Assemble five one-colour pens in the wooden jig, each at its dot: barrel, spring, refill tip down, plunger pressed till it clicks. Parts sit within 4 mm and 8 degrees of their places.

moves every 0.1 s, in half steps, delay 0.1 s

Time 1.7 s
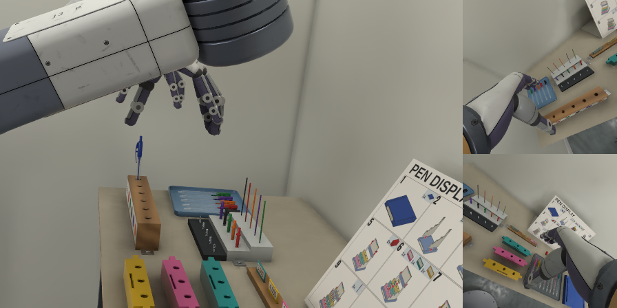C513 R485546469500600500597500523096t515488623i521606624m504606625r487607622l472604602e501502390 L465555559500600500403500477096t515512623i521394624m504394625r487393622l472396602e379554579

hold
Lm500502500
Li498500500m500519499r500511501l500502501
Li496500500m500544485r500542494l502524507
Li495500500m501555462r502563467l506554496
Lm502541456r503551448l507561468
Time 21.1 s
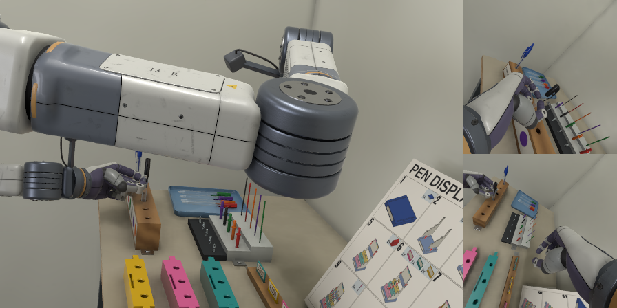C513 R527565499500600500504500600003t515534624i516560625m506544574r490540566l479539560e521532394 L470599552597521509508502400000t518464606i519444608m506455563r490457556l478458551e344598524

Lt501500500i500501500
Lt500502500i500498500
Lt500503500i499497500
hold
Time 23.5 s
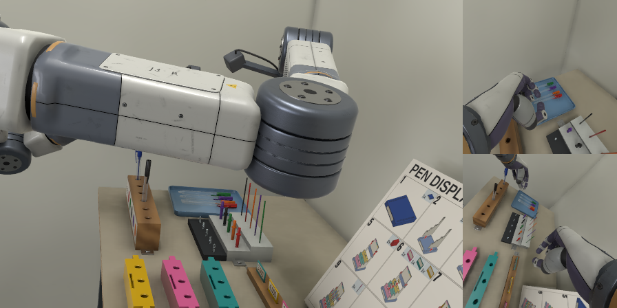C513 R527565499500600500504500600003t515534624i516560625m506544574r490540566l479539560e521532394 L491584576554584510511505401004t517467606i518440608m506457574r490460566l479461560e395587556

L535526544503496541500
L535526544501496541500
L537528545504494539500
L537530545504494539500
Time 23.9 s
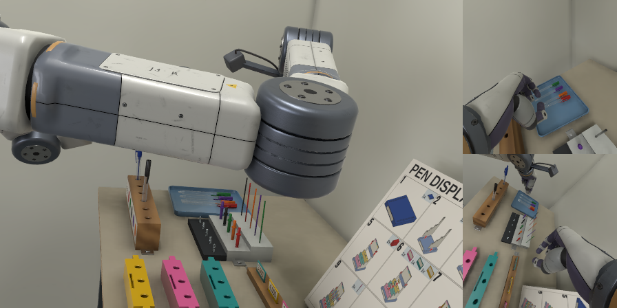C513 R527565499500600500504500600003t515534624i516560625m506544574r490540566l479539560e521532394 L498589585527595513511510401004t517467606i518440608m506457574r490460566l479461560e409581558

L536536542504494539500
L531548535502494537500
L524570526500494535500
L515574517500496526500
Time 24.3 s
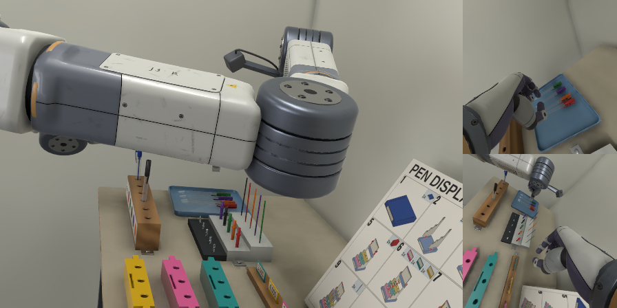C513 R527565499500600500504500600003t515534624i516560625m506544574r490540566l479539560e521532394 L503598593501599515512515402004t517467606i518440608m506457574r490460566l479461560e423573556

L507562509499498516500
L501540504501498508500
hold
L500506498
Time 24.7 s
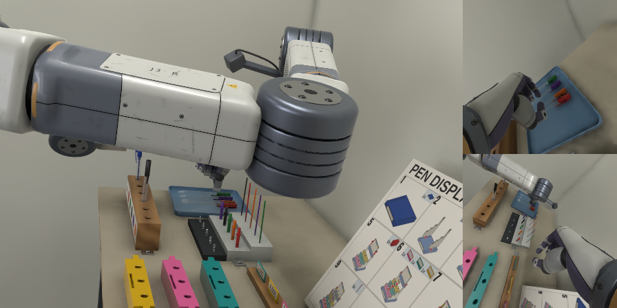C513 R527565499500600500504500600003t515534624i516560625m506544574r490540566l479539560e521532394 L504609595489598515512516402004t517467606i518440608m506457574r490460566l479461560e430572551

hold
hold
hold
Le497492508
Le495482519
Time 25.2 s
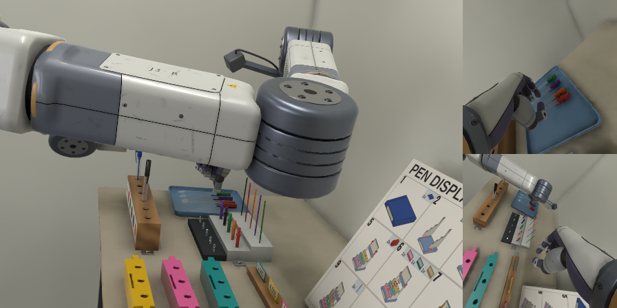C513 R527565499500600500504500600003t515534624i516560625m506544574r490540566l479539560e521532394 L504609595489598515512516402004t517467606i518440608m506457574r490460566l479461560e430572551

Le495472528
Le495468530
Le497464528
Le498464526
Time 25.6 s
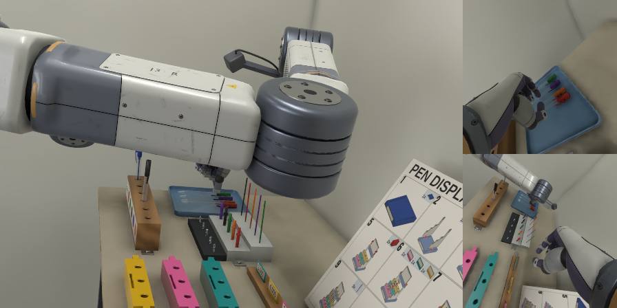C513 R527565499500600500504500600003t515534624i516560625m506544574r490540566l479539560e521532394 L504609595489598515512516402004t517467606i518440608m506457574r490460566l479461560e429568556

Le500462524
Le499466520
hold
hold
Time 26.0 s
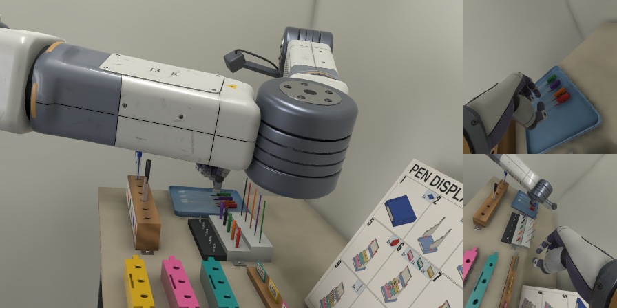C513 R527565499500600500504500600003t515534624i516560625m506544574r490540566l479539560e521532394 L504609595489598515512516402004t517467606i518440608m506457574r490460566l479461560e429561560

hold
L500520500
L500538500498502500500
L500550500
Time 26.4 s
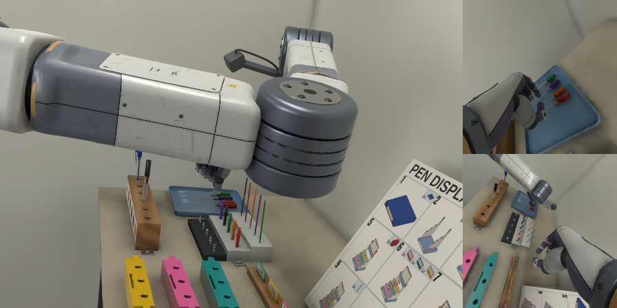C513 R527565499500600500504500600003t515534624i516560625m506544574r490540566l479539560e521532394 L504612595489598515512516402004t517467606i518440608m506457574r490460566l479461560e429560560

L502544500500502500500
L501532494
L502516490
L502508486
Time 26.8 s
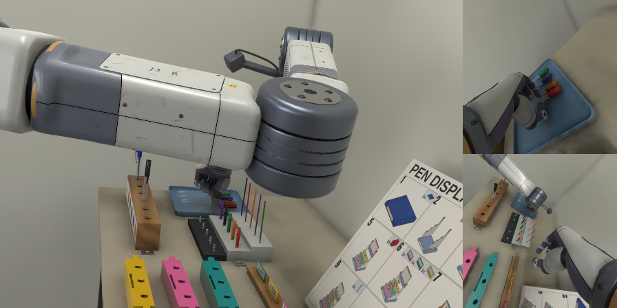C513 R527565499500600500504500600003t515534624i516560625m506544574r490540566l479539560e521532394 L504619594490598514511516402003t517467606i518440608m506457574r490460566l479461560e429564558

L503508484
L503506484
L500504486
L500504490
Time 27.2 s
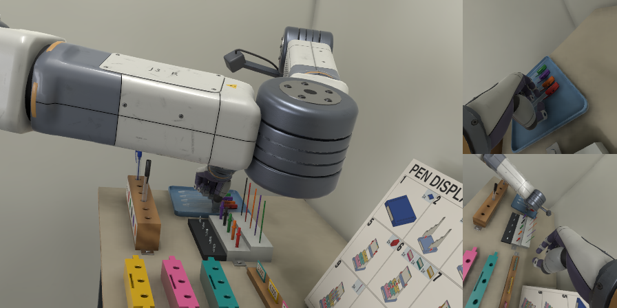C513 R527565499500600500504500600003t515534624i516560625m506544574r490540566l479539560e521532394 L505620592490598515511516402004t517467606i518439608m506457574r490460566l479461560e430565557

hold
hold
hold
L500500500t500501501
hold
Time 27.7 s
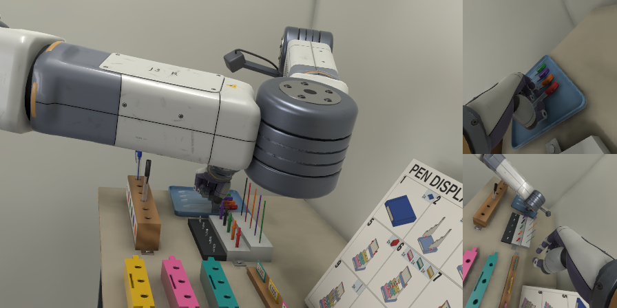C513 R527565499500600500504500600003t515534624i516560625m506544574r490540566l479539560e521532394 L505620590490598514511516402003t517466606i518440608m506457574r490460566l479461560e430565557

hold
Lt500496501i500505500
hold
Li500505500
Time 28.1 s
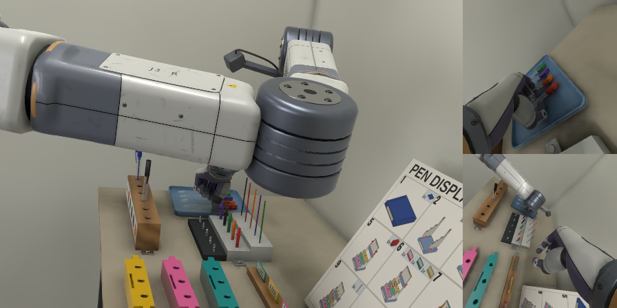C513 R527565499500600500504500600003t515534624i516560625m506544574r490540566l479539560e521532394 L505620590490598514511515402002t517465606i518441608m506457574r490460566l479461560e430565557

Lt500501499i500501499
Lt501499497i501503497m500500499r500500499l500500499
Lt501496496i501505496m500500497r500500497l501500497
Lt501495497
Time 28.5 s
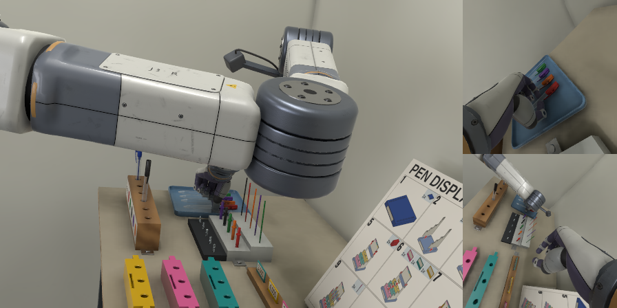C513 R527565499500600500504500600003t515534624i516560625m506544574r490540566l479539560e521532394 L505620590490598514511515402000t518464606i518443608m506457574r490460566l478461560e430565557

Li501505498m500500497r500500497l501499497
L500492500m500500497r500500497l501500498
L500478500498500498500t501494498m500500497l500500498
L498454500498502489500m500500497r500500497l500500498
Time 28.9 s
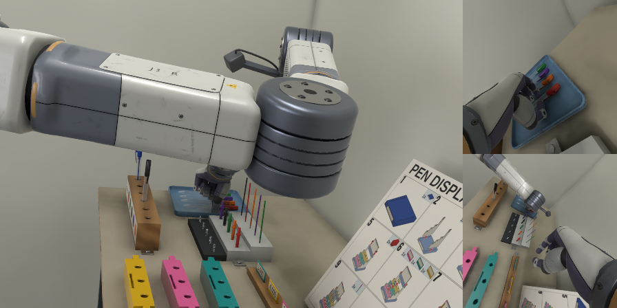C513 R527565499500600500504500600003t515534624i516560625m506544574r490540566l479539560e521532394 L505620590489598514511516402000t518464606i519444607m507457570r490460562l479460556e430565557

L494430501498504477500m500500497l500500498e456482543
L490412500497504469500t500494497m500500497r500499497l500499498
L488402500498504463500
L486404498496504461500m500500497l500499498
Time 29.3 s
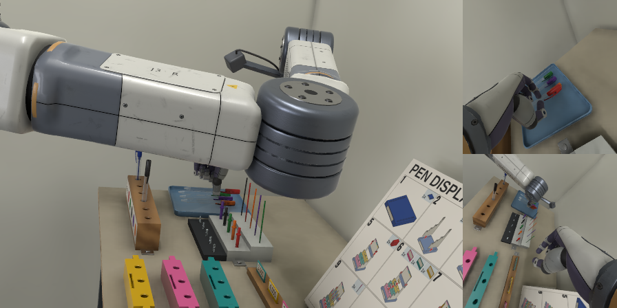C513 R527565499500600500504500600003t515534624i516560625m506544574r490540566l479539560e521532394 L504608590503599513511513401000t518464606i519444607m507456566r490460559l479460553e422562564

L482412497498504461500m500499498r499499499
L474426496498502461500
L469444493500500462500e429496527
L463456490501500460500i501506497m500499499r500499499l500499499
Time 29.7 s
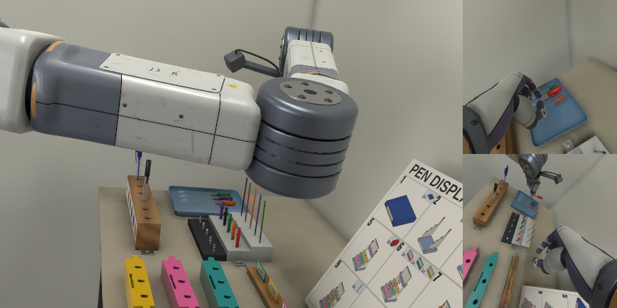C513 R527565499500600500504500600003t515534624i516560625m506544574r490540566l479539560e521532394 L502590589529595512512509401000t517463606i519443608m507456563r490459557l478459552e409561571

L460470487501500460500
L454478486503498460500
L452482486502498462500
L454484486504498462500
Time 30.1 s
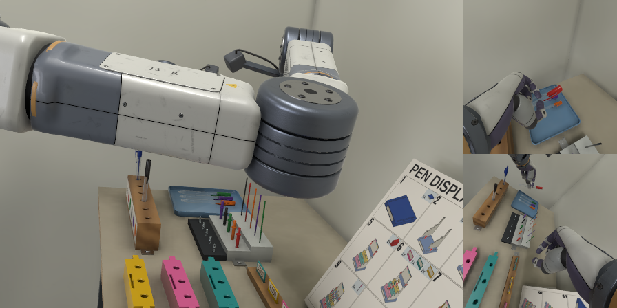C513 R527565499500600500504500600003t515534624i516560625m506544574r490540566l479539560e521532394 L496583587552585512514506401000t517464606i519444608m507455562r490458556l478458551e393561575

L454484484505498460500
L454486484505498460500e420490503
L454484484505498460500
L454484484505498460500
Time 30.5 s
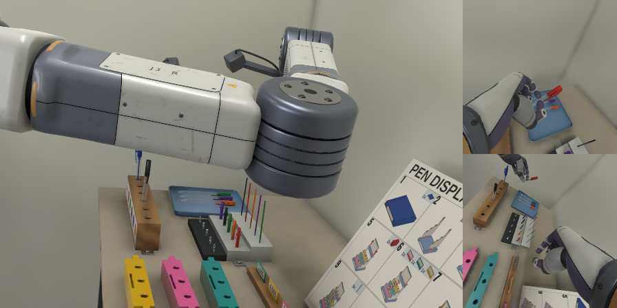C513 R527565499500600500504500600003t515534624i516560625m506544574r490540566l479539560e521532394 L486578584574565516517505402000t517464606i519444608m507455562r490458556l478458551e377561576

L454486484505498460500
L456486485504498462500
L456486485507496461500e443500487
L458494485507496461500e449512479
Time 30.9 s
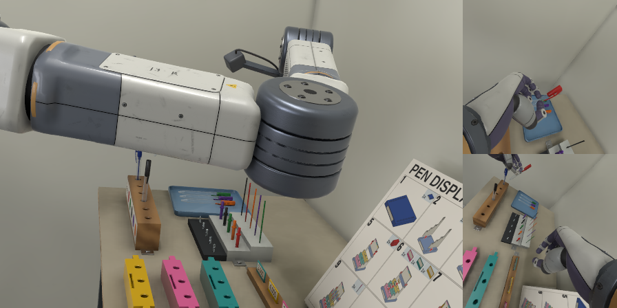C513 R527565499500600500504500600003t515534624i516560625m506544574r490540566l479539560e521532394 L477574581589542519520503402000t517464606i519444608m507455562r490458556l478458551e363558575

L462510486506498463500e449536465
L466528486506500466500e443574438
L469552489505500470500e438618396
L469570493504498476500e440636358
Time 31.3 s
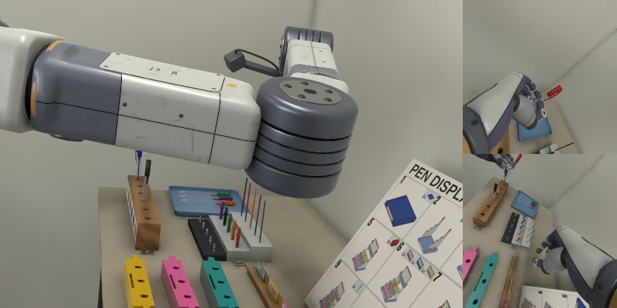C513 R527565499500600500504500600003t515534624i516560625m506544574r490540566l479539560e521532394 L470574578596518521521502402000t517464606i519444608m507455562r490458556l478458551e353565568

L474566498505498483500e455618357
L482548499504498488500e475584382
L492526499e491544434
Le496516473
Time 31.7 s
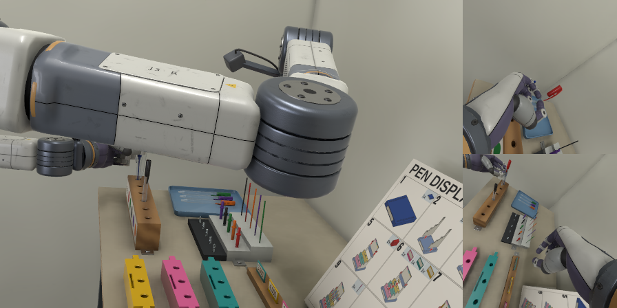C513 R527565499500600500504500600003t515534624i516560625m506544574r490540566l479539560e521532394 L465585577597504522522502403000t517464606i519444608m507455562r490458556l478458551e343588543

hold
hold
L500500500
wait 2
L502508498e502508490
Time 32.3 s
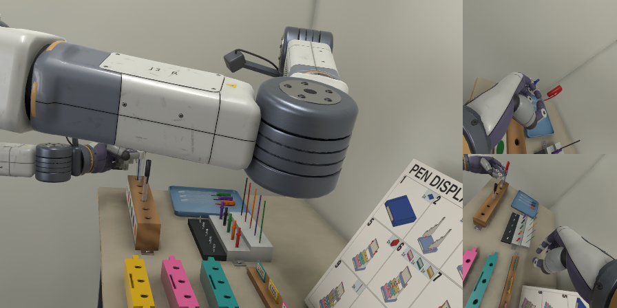C513 R527565499500600500504500600003t515534624i516560625m506544574r490540566l479539560e521532394 L465587577597504523523502403000t517464606i519444608m507455562r490458556l478458551e343590539

L504518499502500500500e505516481
L502524498502500502500e504518474
L500522500499500506500e500514476
L498518500498500510500e499508484
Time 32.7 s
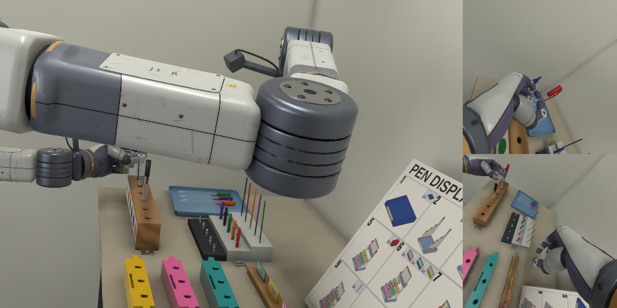C513 R527565499500600500504500600003t515534624i516560625m506544574r490540566l479539560e521532394 L465589577597504523523503403000t517464606i519444608m507455562r490458556l478458551e344592536

L496514499498500512500e497504491
L496512497496500513500e497500495
L496512499496500513500e497500495
L496514499496500512500e499502494
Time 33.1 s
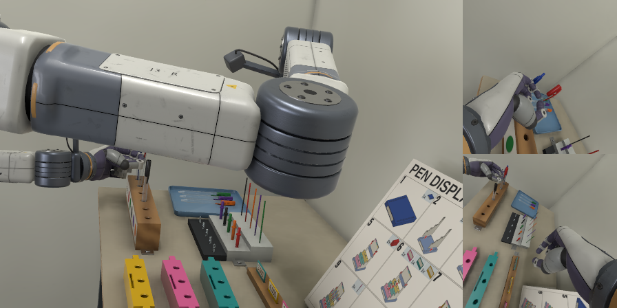C513 R527565499500600500504500600003t515534624i516560625m506544574r490540566l479539560e521532394 L465593577597512522522503403000t517464606i519444608m507455562r490458556l478458551e343593534

L496516499498500512500e500506490
L498522498t502494497r500499499e505514472
L500526500e507522459
L500520500
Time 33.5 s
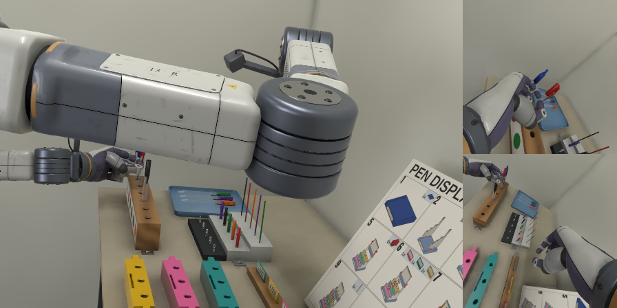C513 R527565499500600500504500600003t515534624i516560625m506544574r490540566l479539560e521532394 L464596577596519522522503402000t517464606i519444608m507455562r490458556l478458551e343594531

hold
hold
hold
hold
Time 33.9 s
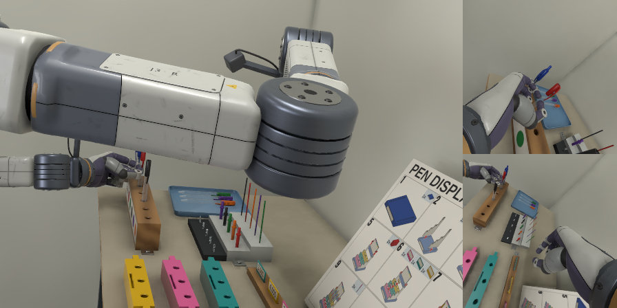C513 R527565499500600500504500600003t515534624i516560625m506544574r490540566l479539560e521532394 L464599577596519522522503403000t518464606i519444608m507455562r490457555l478458551e344596527

Lt500497499i500503499
Lt499500500i500501500
Lt500502500i500498500
Lt500503500i500497499
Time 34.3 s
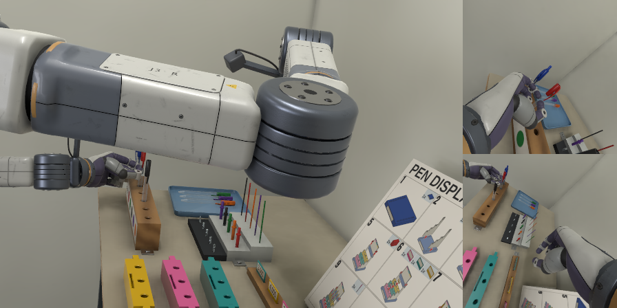C513 R527565499500600500504500600003t515534624i516560625m506544574r490540566l479539560e521532394 L464599577596519522522503403000t518464606i519443608m507455562r490457555l478458551e344596527

Lt501502500
Lm500501502r500501502l500501501
L492500499e494502487
L478500496i500499501e483502469
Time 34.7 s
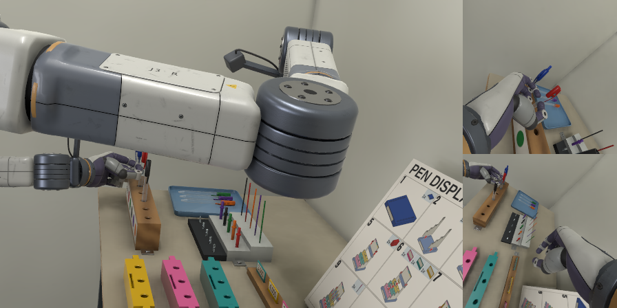C513 R527565499500600500504500600003t515534624i516560625m506544574r490540566l479539560e521532394 L464599577596519522522503403004t518466606i519441607m507455563r490458556l478458551e344596527

L470480495497500504500m500500503r500500502l501501502e475492482
L476448496498500510500t499500500m500500506l501502503e475474526
L490414500497500518500m500500506r500501506l501501505e492462576
L507400505494500525500m500500506l500501503e520458609
